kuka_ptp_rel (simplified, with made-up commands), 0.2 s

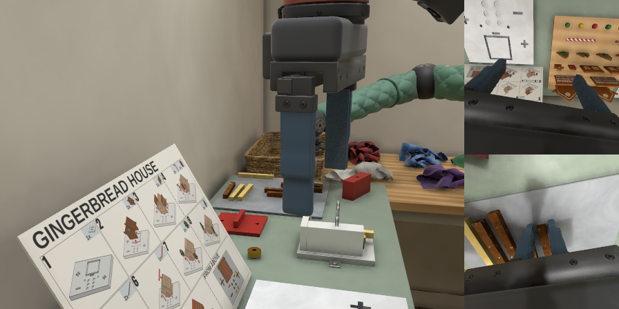R joints 89 45 -99 106 -94 80 -131, 758 -186 22, 0 0 -100, -21 98 0, 22. L joints 29 105 -13 114 109 -100 21, 519 631 347, 0 0 -100, 0 100 0, 110. Torso joints 623. Base. Camera 436 968 453, 42 -87 -25, -90 -43 -2

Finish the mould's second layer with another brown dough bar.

R: PTP_REL {A1 -0.07, A2 -0.07, A3 0.11, A4 -0.32, A5 0.35, A6 0.04, A7 -0.57}
L: PTP_REL {A1 -0.02, A2 0.00, A3 0.06, A4 0.03, A5 0.01, A6 -0.02, A7 0.04}
